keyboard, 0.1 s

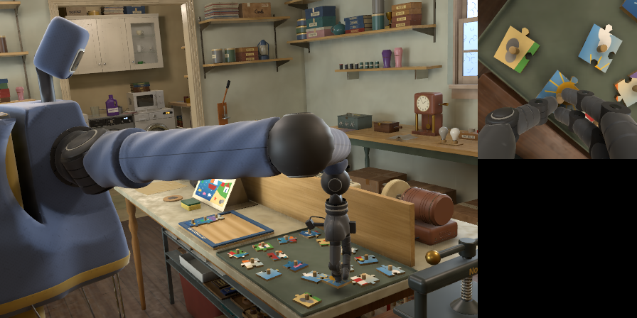R 232 595 1264, 0 100 1, 37 -1 93, 0, tips 0 -11 176, 15 15 178, -15 6 177. Base. Camera 656, -2 20 98, 100 8 0

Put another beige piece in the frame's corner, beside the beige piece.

> a1 r5 w2
